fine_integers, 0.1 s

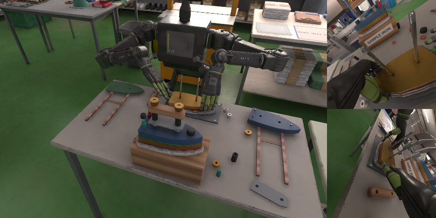R 401 -39 23, 23 -2 -97, 31 95 5, 20, tips 55 104 75, 24 136 104, 6 141 115, -18 145 98, -40 126 81. L 421 222 47, 1 -9 -100, -100 -6 -1, 66, tips 15 -6 125, 21 -89 126, 4 -84 125, -13 -82 122, -28 -83 109. Base. Camera 1231 305 667, -72 -26 -64, -34 94 0
40127,-3913,2322,4592,28766,201,1960,5519,10398,7463,2413,13592,10368,602,14124,11493,-1817,14474,9816,-4035,12608,8125,42135,22240,4716,22428,-21122,1083,6557,1536,-568,12465,2082,-8851,12565,403,-8398,12543,-1272,-8227,12185,-2763,-8341,10876,0,0,0

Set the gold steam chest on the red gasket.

40120,-4331,2225,4568,28766,220,2228,5574,10381,7458,2913,14092,9968,613,14307,11307,-1807,14622,9674,-4035,12643,8119,42106,22231,4493,22438,-21099,1098,5077,1988,-1901,12449,2010,-7681,12559,323,-8268,12521,-1278,-8288,12182,-2768,-8344,10874,0,-3,0
